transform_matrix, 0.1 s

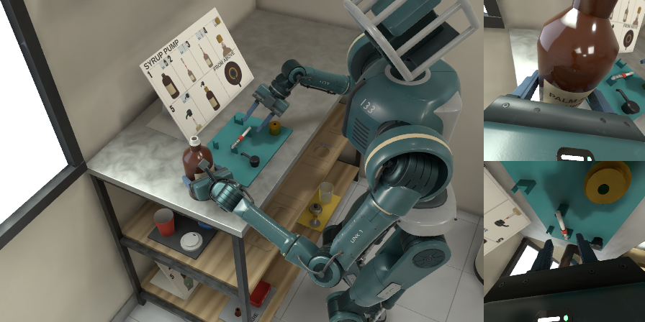R 415 -258 84, 63 32 -71, -77 40 -50, 45. L 561 -38 78, 51 -79 -35, -84 -54 0, 85. Base. Camera 311 1024 1140, 8 -72 -69, -100 -5 -7
right matrix: -0.124 -0.770 0.625 0.415 -0.858 0.400 0.323 -0.258 -0.499 -0.496 -0.710 0.084; gripper: 0.045
left matrix: 0.192 -0.839 0.508 0.561 -0.296 -0.544 -0.785 -0.038 0.936 0.001 -0.353 0.078; gripper: 0.085
base: 0.000 0.000 0.000

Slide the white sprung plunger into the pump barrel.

right matrix: -0.135 -0.771 0.623 0.430 -0.858 0.405 0.317 -0.260 -0.496 -0.491 -0.716 0.061; gripper: 0.025
left matrix: 0.194 -0.839 0.509 0.561 -0.298 -0.545 -0.784 -0.038 0.935 0.000 -0.355 0.078; gripper: 0.075
